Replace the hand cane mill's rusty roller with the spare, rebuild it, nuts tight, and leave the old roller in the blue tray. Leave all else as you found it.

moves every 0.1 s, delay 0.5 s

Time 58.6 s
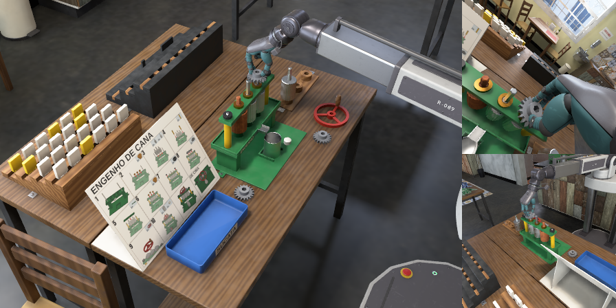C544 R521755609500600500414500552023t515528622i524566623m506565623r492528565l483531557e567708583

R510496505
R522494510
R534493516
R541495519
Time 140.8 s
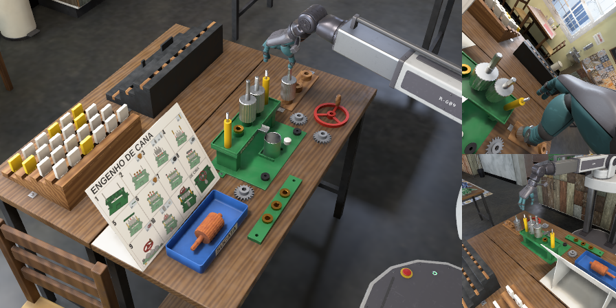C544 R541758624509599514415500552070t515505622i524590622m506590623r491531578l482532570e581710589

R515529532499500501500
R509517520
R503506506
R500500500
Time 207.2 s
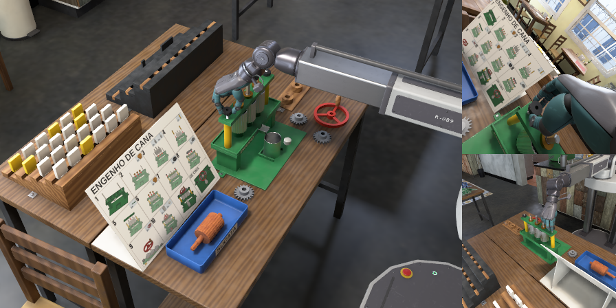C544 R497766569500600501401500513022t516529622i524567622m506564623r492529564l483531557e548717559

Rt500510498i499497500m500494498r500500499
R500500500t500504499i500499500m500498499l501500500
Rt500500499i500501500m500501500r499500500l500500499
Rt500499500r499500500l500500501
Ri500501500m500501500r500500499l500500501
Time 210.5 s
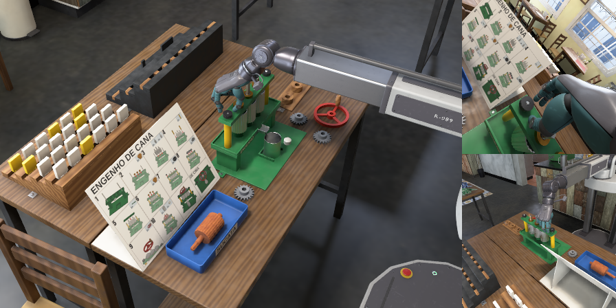C544 R494768571500600501401500512031t510524622i524570623m506569623r492531578l482532570e545718561

R494501536
R482501514m499496499
R482500481m500499500
R492500460
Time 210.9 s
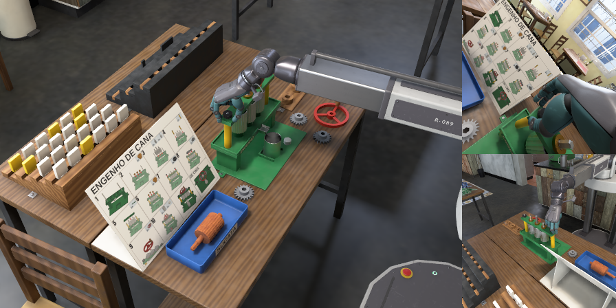C544 R499768566500600501401500512032t516526622i524569623m508576624r491532578l482532570e550718556

R508499466
R518500488t510509499
R518500521t503503499
R509500542
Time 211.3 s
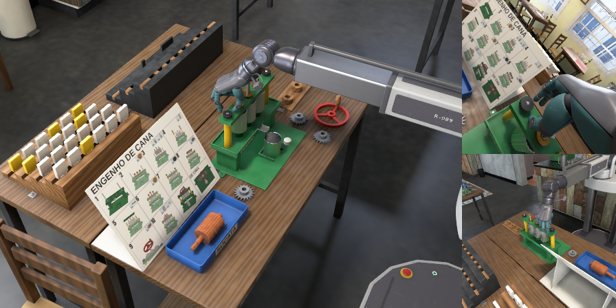C544 R494768571500600501401500512031t510524622i524570623m506569623r492532578l482532570e545719561

R494501536t499499500m498492498
R482501514
R482500481m500499500
R491500460
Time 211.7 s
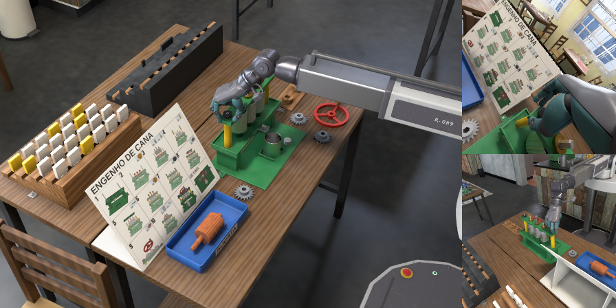C544 R499768566500600501401500512032t516526622i524569623m508577624r492532578l482532570e550719556

R507499466t505502500
R519500488t509509499
R518500521t502504500
R511500542t500501500
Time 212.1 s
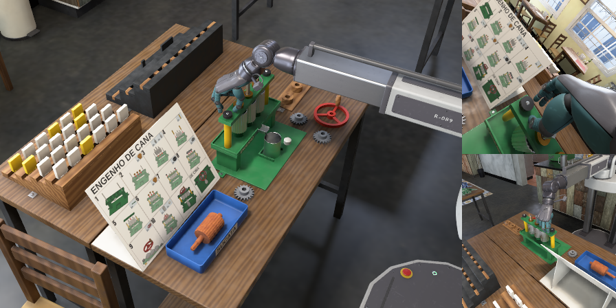C544 R494768571500600501401500512031t511523622i524570623m506569623r492532578l482532570e545719561

R506501535
R504501515m499496499
Ri499493500
hold
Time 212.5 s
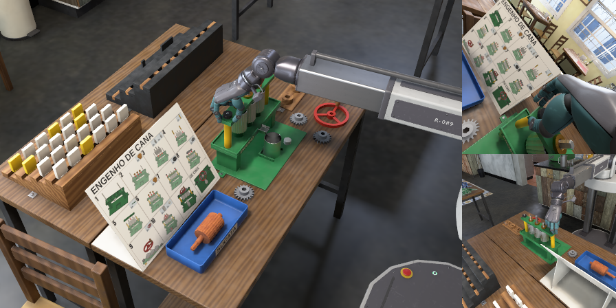C544 R499768563500600501401500512031t516525622i524569623m507573624r492532578l482532570e550719556

R498500501i499495500
R488500502
R479500499
R481500480i500501500
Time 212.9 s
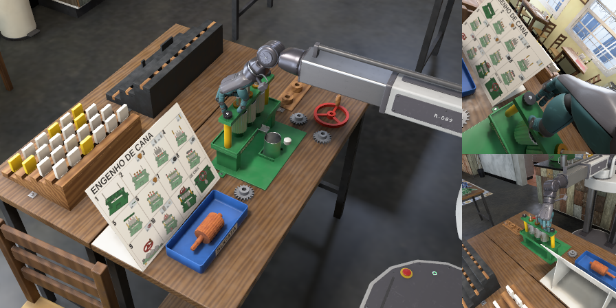C544 R501768574500600500401500512030t515526622i524572623m506569623r492532578l482532570e551719563

R492500461i501502500
R508499466i501502500
R518500488t509509499
R518500521t503503500i500501500
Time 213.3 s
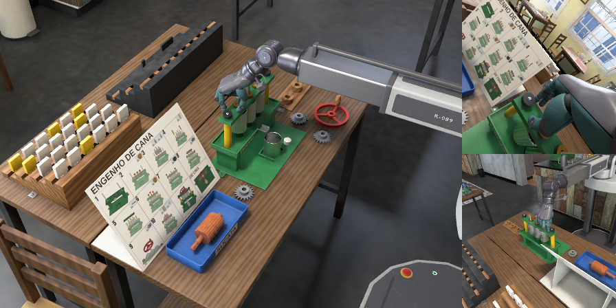C544 R496768574500600501401500512027t515526622i523567623m506569623r492532578l482532570e546719563

R509500542t500501500
R494501536
R482501514i498494499
R482500481
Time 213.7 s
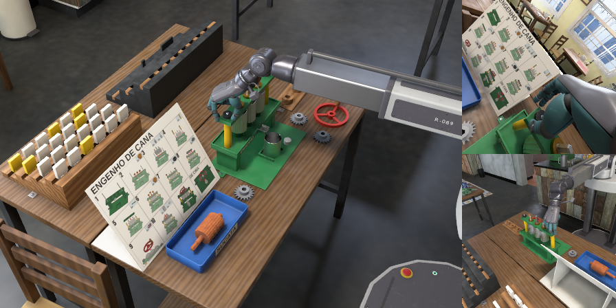C544 R497768563500600501401500512030t514524622i524569623m506569623r492532578l482532570e549719553

R492500460
R508499466
R518500488t510509499
R518500521t503503500
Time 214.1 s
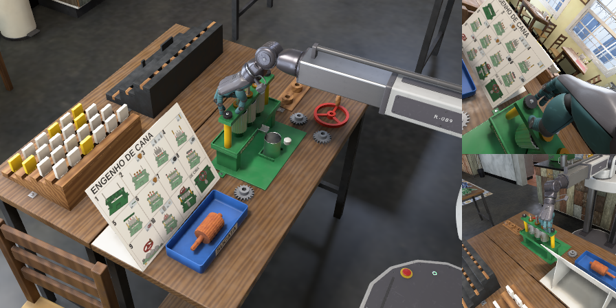C544 R497768574500600500401500512029t515526622i524571623m506570623r492532578l482532570e546719564

R509500542
R494501536t499500500
R482501514
R482500481i500498500
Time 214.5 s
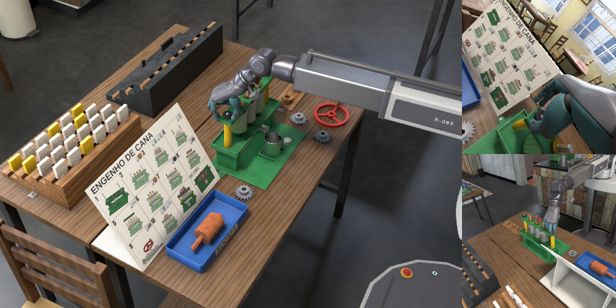C544 R497768563500600501401500512030t514524622i523569623m506569623r492532578l482532570e549719553

R492499460
R508499466
R518500488t510509499
R518501521t503503500
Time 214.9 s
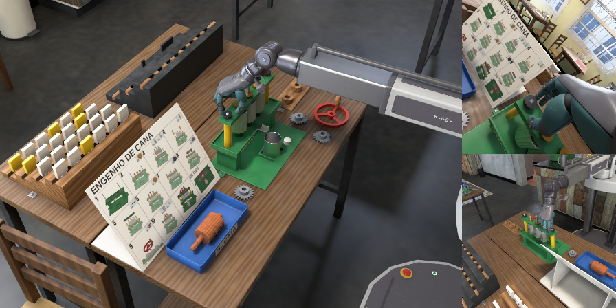C544 R497769574500600500401500512029t515526622i524570623m506570623r492532578l482532570e546719564

R509500542t500501500
R494501536
R482500514
R482500481
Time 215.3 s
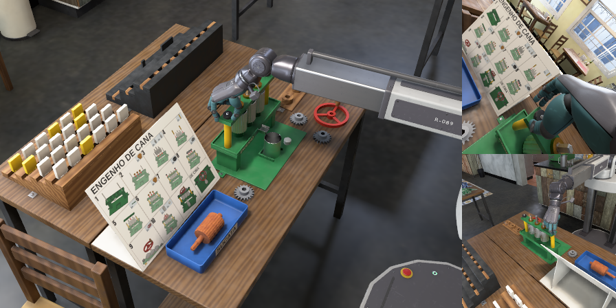C544 R497768563500600501401500512030t514524622i524569623m506569623r492532578l482532570e549719553

R492500460
R507500466t505502500
R518500488t510509499
R518500521t503503500
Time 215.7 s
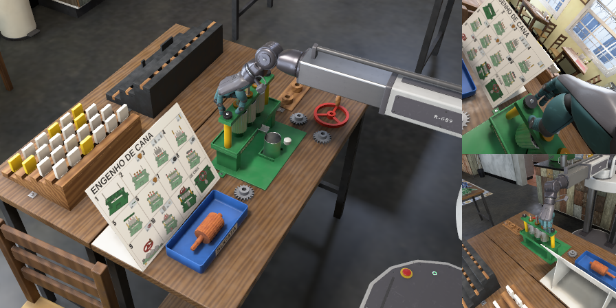C544 R496769574500600500401500512029t515526622i524570623m506569623r492532578l482532570e546719564

R509500542
R494501536t499499500
R482500514
R482499481
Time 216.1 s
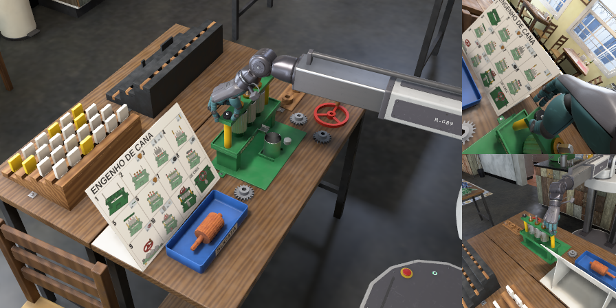C544 R498769563500600501401500512029t515525622i524570623m506569623r492532578l482532570e549719553

R492500460
R508500466t505503500
R518500488t509509499
R518500521t502503500
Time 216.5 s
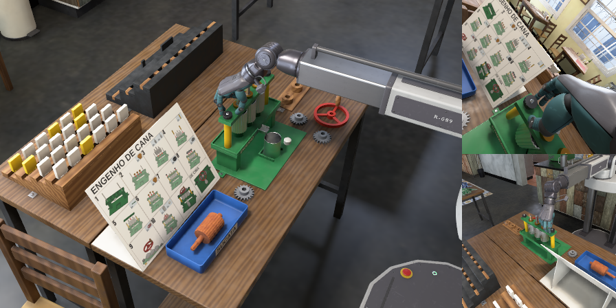C544 R496769574500600500401500512029t515526622i524570623m506569623r492532578l482532570e546719564

R510500541
R499501529
R492502505m500495499
R492501491i499494500m500499500
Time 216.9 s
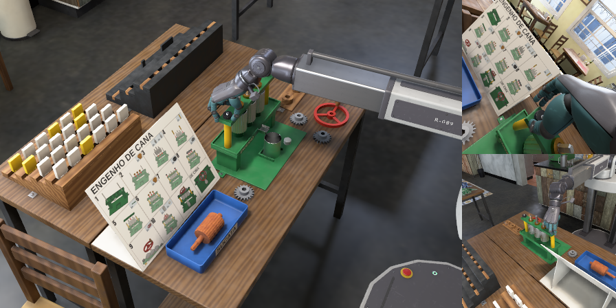C544 R497769562500600501401500512030t514524622i524570623m506569623r492532578l482532570e549719553

R496501490
R498501494i500499500m500501500
Ri500501500
hold
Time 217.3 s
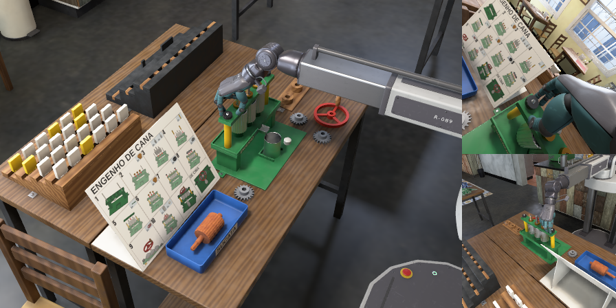C544 R499769572500600500401500512030t515526622i524572623m506570623r492532578l482532570e549720561

R500500501
Rt500502500i500497500m500498500
Rt500506500i500493500m500495500
Rm500495500
